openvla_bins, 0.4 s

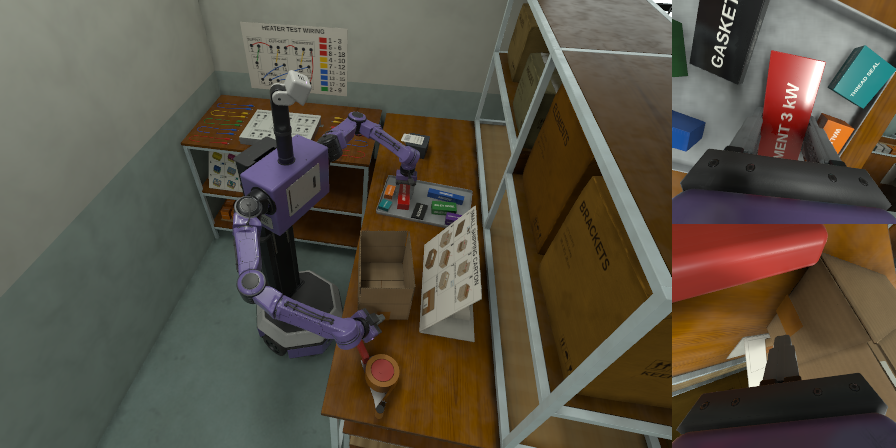R 152 330 1339, 58 -1 82, -55 -75 38, 0. L 327 -143 1860, 0 76 65, -99 -10 11, 55. Base. Camera 1276, -1 -69 -72

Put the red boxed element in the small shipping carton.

128 128 128 128 128 128 0 127 105 104 128 129 130 132 128 128 128
